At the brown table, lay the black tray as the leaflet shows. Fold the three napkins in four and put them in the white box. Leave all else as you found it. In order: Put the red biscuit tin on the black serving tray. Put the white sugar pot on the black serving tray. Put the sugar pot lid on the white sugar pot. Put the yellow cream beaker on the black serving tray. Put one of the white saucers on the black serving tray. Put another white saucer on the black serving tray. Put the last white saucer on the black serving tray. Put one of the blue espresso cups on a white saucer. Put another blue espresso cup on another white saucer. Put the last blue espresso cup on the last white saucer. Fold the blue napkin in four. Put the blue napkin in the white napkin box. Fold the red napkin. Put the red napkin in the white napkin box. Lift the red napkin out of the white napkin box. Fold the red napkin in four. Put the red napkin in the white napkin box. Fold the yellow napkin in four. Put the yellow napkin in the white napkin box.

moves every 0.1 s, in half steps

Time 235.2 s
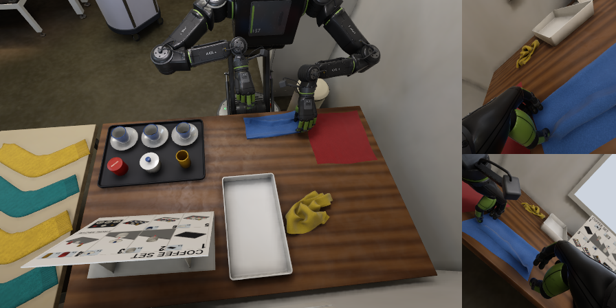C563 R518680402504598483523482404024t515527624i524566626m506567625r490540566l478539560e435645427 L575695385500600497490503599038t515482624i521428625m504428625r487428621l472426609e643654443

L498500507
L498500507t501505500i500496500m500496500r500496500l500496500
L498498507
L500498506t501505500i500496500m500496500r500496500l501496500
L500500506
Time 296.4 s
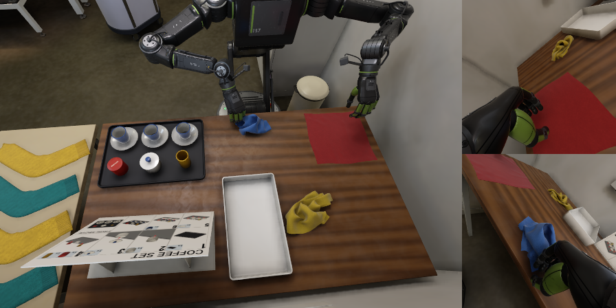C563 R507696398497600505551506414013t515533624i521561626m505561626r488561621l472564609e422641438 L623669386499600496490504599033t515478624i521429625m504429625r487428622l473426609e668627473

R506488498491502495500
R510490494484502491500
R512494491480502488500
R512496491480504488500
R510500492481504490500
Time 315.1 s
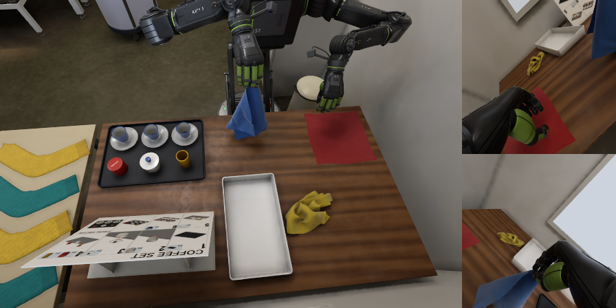C563 R518622374508596474528473408000t516543623i521555626m504552625r488549622l472551609e437611424 L592669393498600497507503600028t515475624i521432625m504431625r487431621l473429609e661629457

R515462500493504498500
R511472500495504498500
R509480501496502500500
R505486502
hold
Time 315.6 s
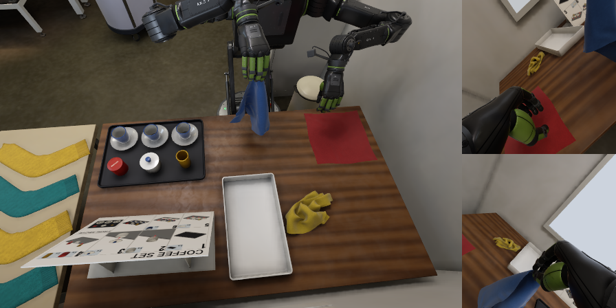C563 R521616374508595470526469408000t516543623i521555626m504552625r488549622l472551609e441608422 L592669393498600497507503600028t515475624i521432625m504431625r487431621l473429609e661629457

R499496503499500498500
hold
hold
hold
hold
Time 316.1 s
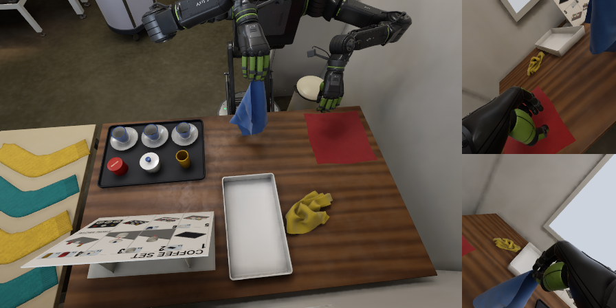C563 R521616374509595470526469409000t516543623i521555626m504552625r488549622l472551609e441608422 L592669393498600497507503600028t515475624i521432625m504431625r487431621l473429609e661629457

hold
hold
hold
hold
hold
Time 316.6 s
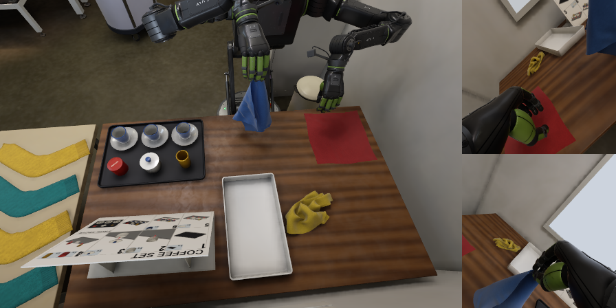C563 R521616374509595470526469409000t516543623i521555626m504552625r488549622l472551609e441608422 L592669393498600497507503600028t515475624i521432625m504431625r487431621l473429609e661629457

hold
hold
hold
hold
hold
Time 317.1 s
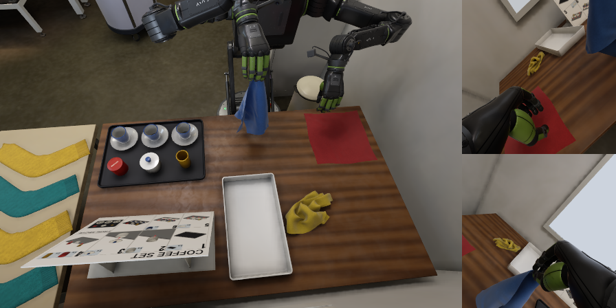C563 R521616374509595470526469409000t516543623i521555626m504552625r488549622l472551609e441608422 L592669393498600497507503600028t515475624i521432625m504431625r487431621l473429609e661629457

hold
hold
hold
hold
hold
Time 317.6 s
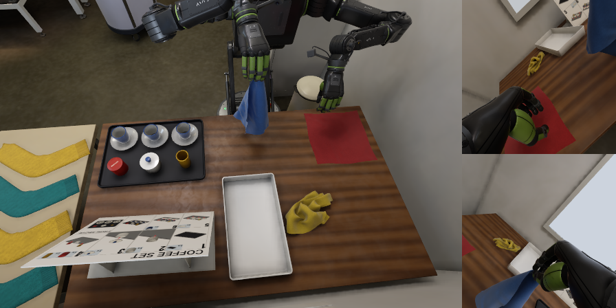C563 R521616374509595470526469409000t516543623i521555626m504552625r488549622l472551609e441608422 L592669393498600497507503600028t515475624i521432625m504431625r487431621l473429609e661629457

hold
hold
hold
hold
hold
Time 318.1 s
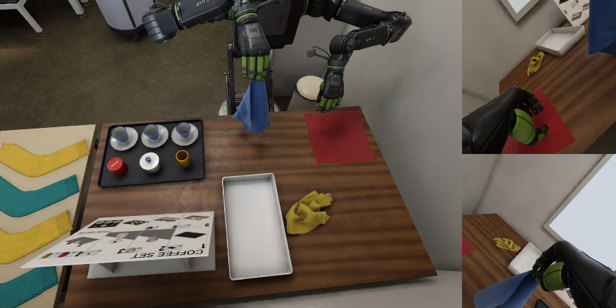C563 R521616374509595470526469409000t516543623i521555626m504552625r488549622l472551609e441608422 L592669393498600497507503600028t515475624i521432625m504431625r487431621l473429609e661629457

hold
hold
hold
hold
hold
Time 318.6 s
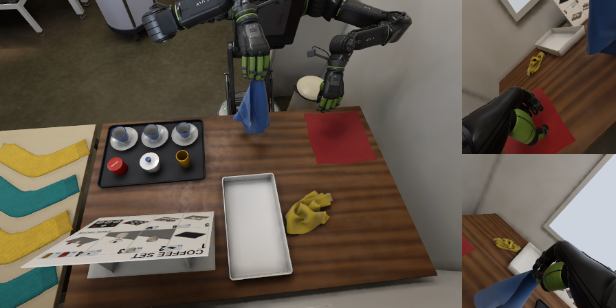C563 R521616374509595470526469409000t516543623i521555626m504552625r488549622l472551609e441608422 L592669393498600497507503600028t515475624i521432625m504431625r487431621l473429609e661629457

hold
hold
hold
hold
hold
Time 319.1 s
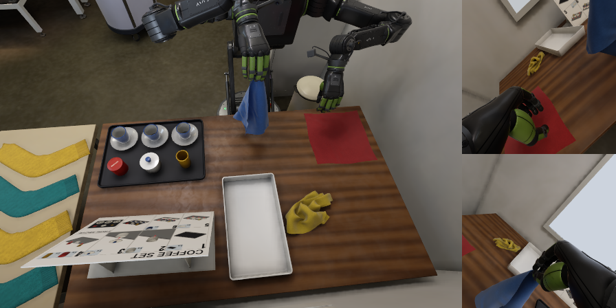C563 R521616374509595470526469409000t516543623i521555626m504552625r488549622l472551609e441608422 L592669393498600497507503600028t515475624i521432625m504431625r487431621l473429609e661629457

hold
hold
hold
hold
hold
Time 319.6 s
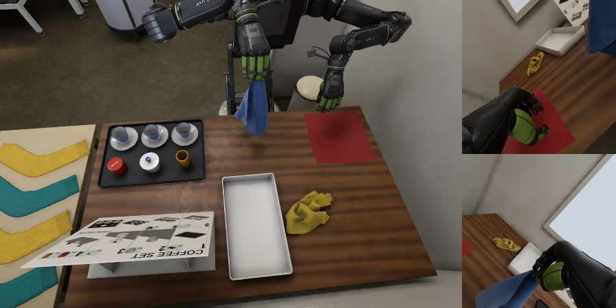C563 R521616374509595470526469409000t516543623i521555626m504552625r488549622l472551609e441608422 L592669393498600497507503600028t515475624i521432625m504431625r487431621l473429609e661629457

hold
hold
hold
hold
hold
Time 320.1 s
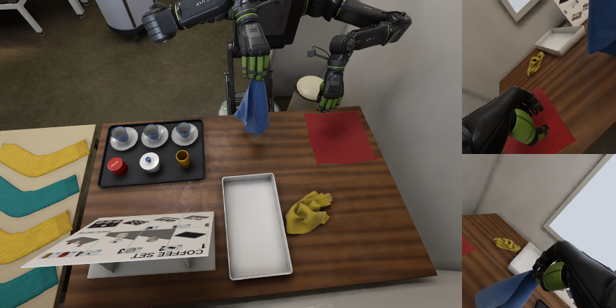C563 R521616374509595470526469409000t516543623i521555626m504552625r488549622l472551609e441608422 L592669393498600497507503600028t515475624i521432625m504431625r487431621l473429609e661629457

hold
hold
hold
hold
hold
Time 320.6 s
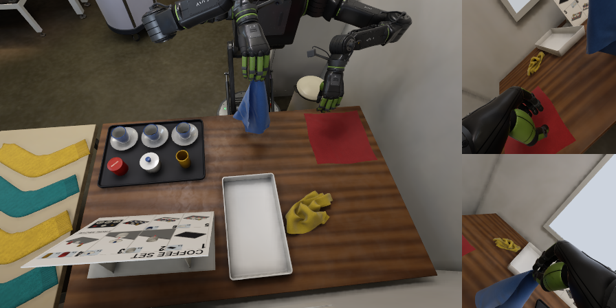C563 R521616374509595470526469409000t516543623i521555626m504552625r488549622l472551609e441608422 L592669393498600497507503600028t515475624i521432625m504431625r487431621l473429609e661629457

hold
hold
hold
hold
hold
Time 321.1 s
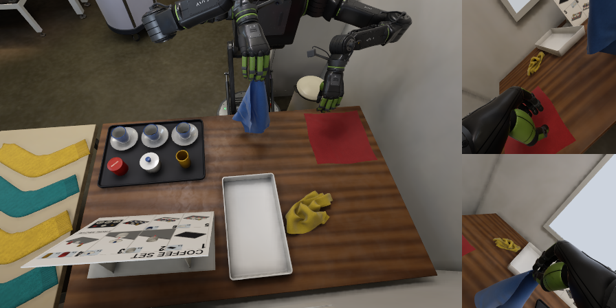C563 R521616374509595470526469409000t516543623i521555626m504552625r488549622l472551609e441608422 L592669393498600497507503600028t515475624i521432625m504431625r487431621l473429609e661629457

hold
hold
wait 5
R499498503500498500500
R499498503500496500500
R500498504500494500500
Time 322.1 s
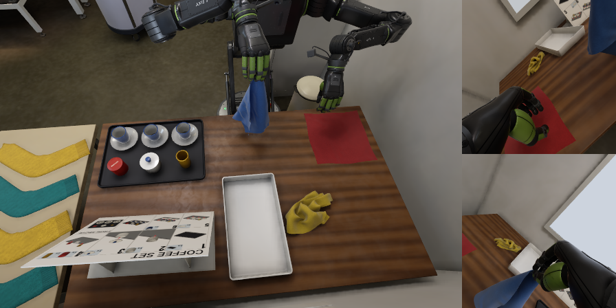C563 R521616374509595471528469409000t516543623i521555626m504552625r488549622l472551609e440608422 L592669393498600497507503600028t515475624i521432625m504431625r487431621l473429609e661629457

R502498506500492500500
R503496507500490500500
R504496509502486499500
R504498509503482501500
R504498509501480502500
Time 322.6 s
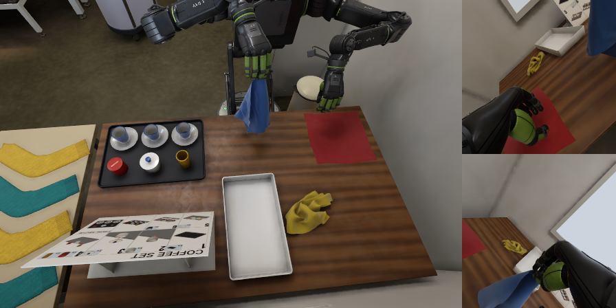C563 R522616376512596473540471413000t516543623i521555626m504552624r488549622l472551609e439609423 L592669393498600497507503600028t515475624i521432625m504431625r487431621l473429609e661629457

R507496512500478500500 L498498501
R508496514502478499500 L497498499501502502500
R507498512503476501500 L499496496499504503500
R507498512503476501500 L498496494500506504500t500501500i500499500
R505496513503476501500 L494496491500508506500
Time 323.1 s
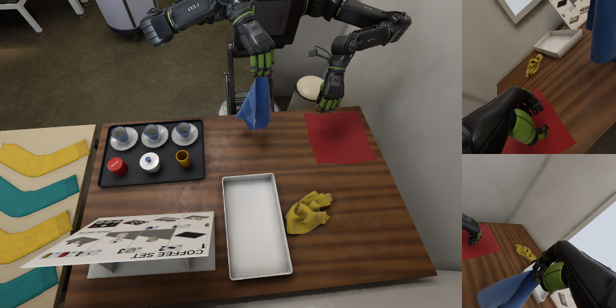C563 R525615379517596478558473424000t516543623i521555626m504552624r488549622l472551609e437612423 L591669391495600497511503599029t515475624i521431625m504431625r487431621l473429609e661629458

R505496513500476500500 L496494489500510506500t500501500m500499500r500499500l500499500
R507498512500476500500 L495494487499512509500
R507498512503476501500 L492494486500514511500t500501500i500499500m500498500r500498500l500498500
R507496512503476501500e502498499 L493492483500516511500m500499500r500499500
R507496512501478502500e500498500 L495492481501516513500t500502500i500498500m500499500r500499500
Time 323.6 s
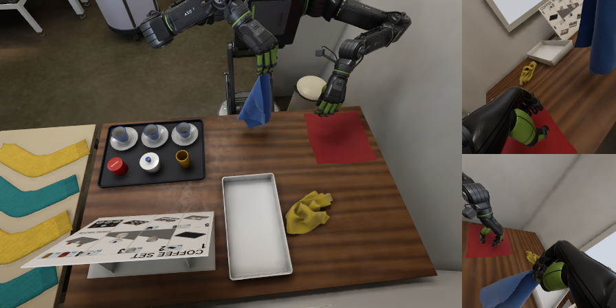C563 R527615382520597484574474438000t516543623i521555626m504552624r488549622l472551609e437614423 L589668387486599499524505597031t515476624i521430625m504430625r487429622l473427609e662629459

R507496512501478502500e505502496 L493492481501516513500m500499500r500499500l500499500
R510498513501476502500e508508493 L493492481503518512500t500502500l500499500
R507498512501476502500 L492492480503518512500m500499500r500499500l500499500
R507498512503476501500 L492492480503516512500i500499500m500498500r500498500l500498500
R508496514501476502500 L490492480503516512500t500501500
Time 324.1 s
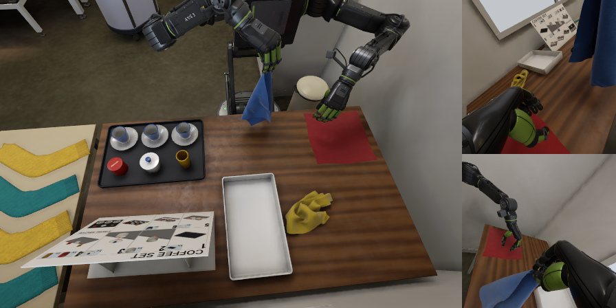C563 R529615385521597490587476457000t516543623i521555626m504552624r488549622l472551609e439615422 L587666381475597504538506592035t515478624i521428625m504428625r487427622l473425609e661631457

R507496512501476502500 L490492480503518512500t500502500i500498500
R507496512501476502500 L491492482504518511500
R507498512501478502500 L491492482504516511500m500499500r500499500l500499500
R507498512501478502500 L492494480504516511500i500499500
R507498512501480502500 L492494480504516511500t500501500i500499500m500498500r500498500l500498500
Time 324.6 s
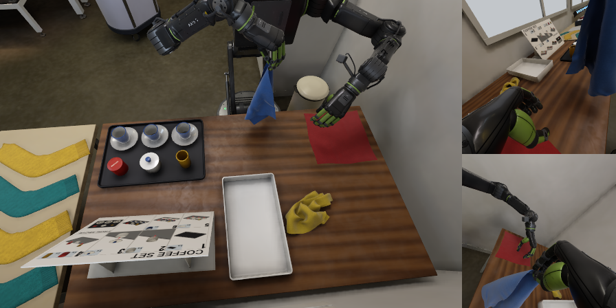C563 R531615388521598494594478475000t516543623i521555626m504552624r488549622l472551609e443616419 L584665376467593512551507586038t515480624i521426625m504426625r487426622l472424609e657633451

R506500510501482502500 L490492480504518511500m500499500r500499500
R504502509500484500500 L491492482506518510500t500502500i500499500m500499500r500499500
R503504507500488500500 L493492481506516509500
R502506506500492500500 L493494481505514507500i500499500m500499500r500499500l500499500e473500470
R502506506500494500500 L492494484505512507500
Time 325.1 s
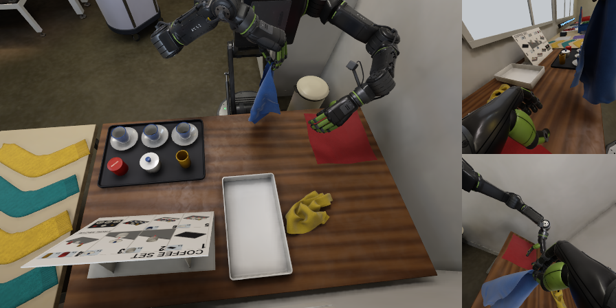C563 R533616389521598497597479487000t516543623i521555626m504552624r488549622l472551609e445618417 L582663370461589523564508577042t514482624i521425625m504425625r487424622l472422609e650635443

R500506504500496500500 L493494488505510507500i500499500m500499500r500499500
R500506504 L494494491502508506500
R499506503 L496496495501508504500
R499504503 L497496497
R499504503 L497496497503502501500
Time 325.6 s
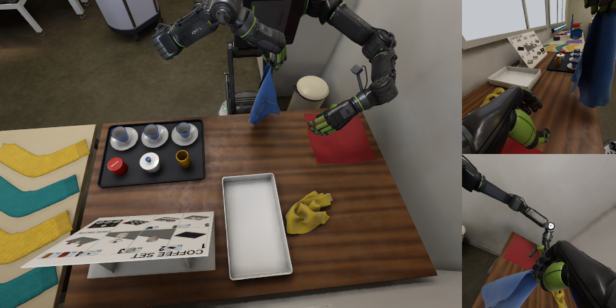C563 R533618390521598498597479489000t516543623i521555626m504552624r488549622l472551609e445619417 L581662368459587529569509572043t514482624i521424625m504424625r487423622l472422610e645636439

hold
R498500501
L501498502
hold
hold
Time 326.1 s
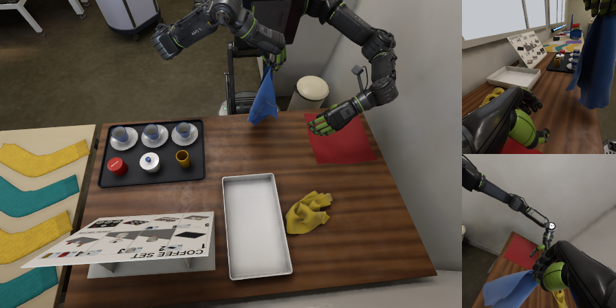C563 R533619390521598498597479489000t516543623i521555626m504552624r488549622l472551609e445620417 L581662367459586530569508572043t514482624i521424625m504424625r487423622l472422610e645636438

hold
hold
hold
hold
hold
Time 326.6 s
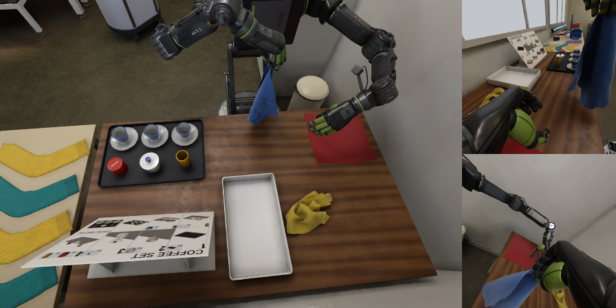C563 R533619390521598498597479489000t516543623i521555626m504552624r488549622l472551609e445620417 L581662367459586530569508572043t514482624i521424625m504424625r487423622l472422610e645636438

hold
hold
hold
hold
hold
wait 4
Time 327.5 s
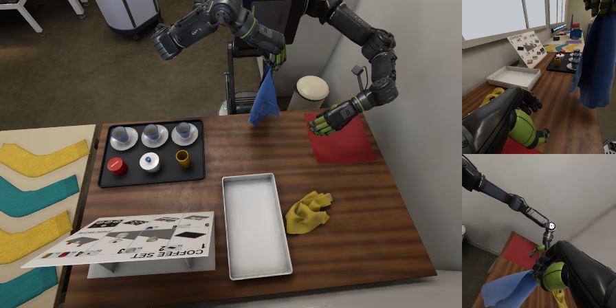C563 R533619390521598498597479489000t516543623i521555626m504552624r488549622l472551609e445620417 L581662367459586530569508572043t514482624i521424625m504424625r487423622l472422610e645636438

hold
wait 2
L495498504501500502500
L491498504503498503500t501499500
L483498505507494506500t501500500m500501500
L474500506511492506500r500501500l500501500
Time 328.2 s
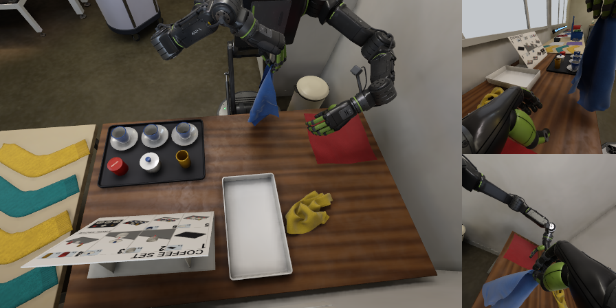C563 R533619390521598498597479489000t516543623i521555626m504552624r488549622l472551609e445620417 L579662368456584531568508573042t515481624i521424625m504424625r487423622l472422610e644637438

L466500507514490509500t500495500i500502500m500502500
L459498510516486513500t500499500r500502500l500502500
L457500511519484514500t500495500i500503500m500502500
L457500511519486516500t500500501r500502500l500502500
L455500511517486517500t500495500i500502500m500502500e498508501
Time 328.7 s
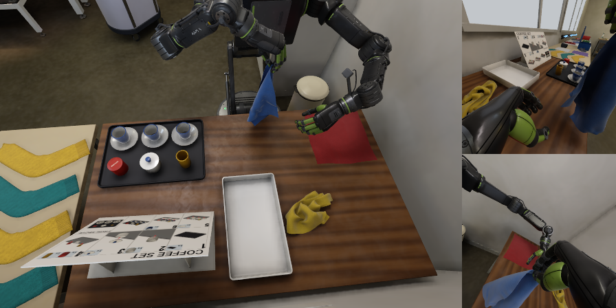C563 R533619390521598498597479489000t516543623i521555626m504552624r488549622l472551609e445620417 L567662370442572538558503582036t515478624i521427625m504427625r487426622l472424609e643640438

L457502511514486514500t500501500i500499500m500501500r500502500e501506504
L464502512511488511500i500501500e498512501
L467504513508492510500t500502500m500501500l500501500e496516501
L471502514505494507500
L475504514t500499500i500499500r500501500l500502500
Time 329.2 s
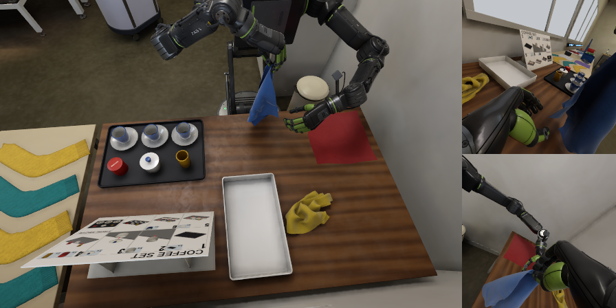C563 R533619390521598498597479489000t516543623i521555626m504552624r488549622l472551609e445620417 L557663373432562538549500587035t515478624i521428625m504428625r487428622l472425609e643642438

L479504513501498502500t500494499i500502500m500501500
L479504513t500499500i500499500m499500500r500501500
L480504514t500494499i500503500m500502500r500501500
L480504514t500502500i500499500m501500500r500501500l500501500
L480504514t500496500i500502500m500501500
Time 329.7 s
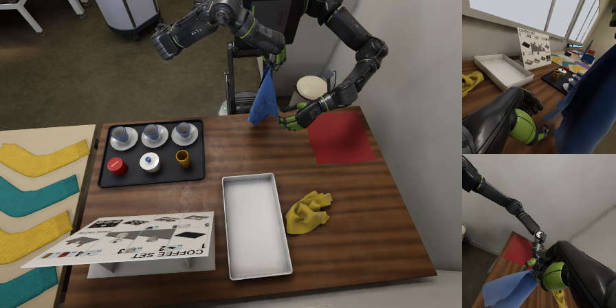C563 R533619390521598498597479489000t516543623i521555626m504552624r488549622l472551609e445620417 L551665376431561538549500587029t515474624i521429625m504430625r487429622l472427609e643644438

L481504512t500502500i500499500r500501500
L483502511t500497500i500502500m500502500
L488502509t500503500i500501500m500501500
L491502506
L493500505
